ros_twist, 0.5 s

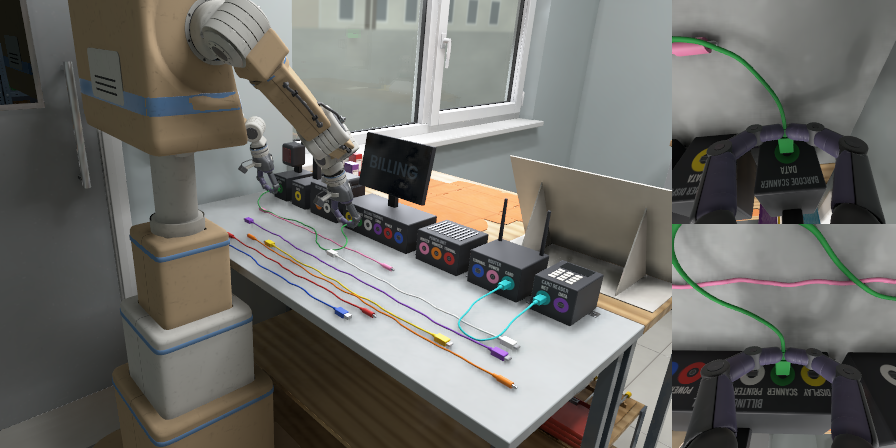R 472 -90 833, 31 -2 -95, 4 100 -1, 1, tips 0 -10 130, 0 8 131. L 470 307 832, 28 4 -96, 2 100 5, 1, tips 0 10 129, 0 -8 130. Base. Camera -465 -1119 1373, 61 71 -36, 76 -65 2

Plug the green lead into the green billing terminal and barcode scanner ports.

right_twist: {linear: {x: 0.017, y: -0.002, z: 0.005}, angular: {x: 0.01, y: -0.01, z: -0.01}}
right_gripper: {position: 0.000}
right_thumb: {thumb_x: 0.000, thumb_y: 0.000, thumb_z: 0.000}
right_index: {index_x: 0.000, index_y: 0.000, index_z: 0.000}
left_twist: {linear: {x: 0.017, y: -0.001, z: 0.005}, angular: {x: 0.01, y: -0.02, z: 0.00}}
left_gripper: {position: 0.000}
left_thumb: {thumb_x: 0.000, thumb_y: 0.000, thumb_z: 0.000}
left_index: {index_x: 0.000, index_y: 0.000, index_z: 0.000}
cmd_vel: {linear: {x: -0.001, y: 0.000}, angular: {z: 0.001}}
